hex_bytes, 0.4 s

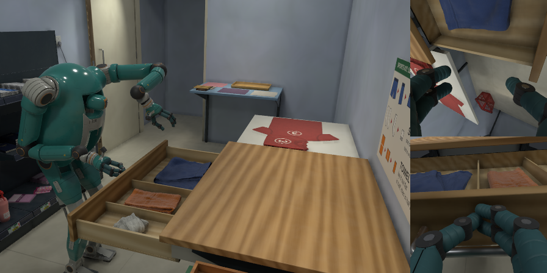R -359 666 1388, 92 27 -27, -29 1 -96, 0, tips 0 -4 144, 12 4 146, -12 4 146. L -183 522 1662, 60 77 19, -75 48 45, 66, tips 0 42 145, 12 -41 147, -12 -41 147. Base. Camera 1476, 1 33 94, 100 -3 0

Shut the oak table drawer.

8048068AE800800800FFF8008008008008008008008008008008008008008008007978008008008008008008008008007FC7FF7FE
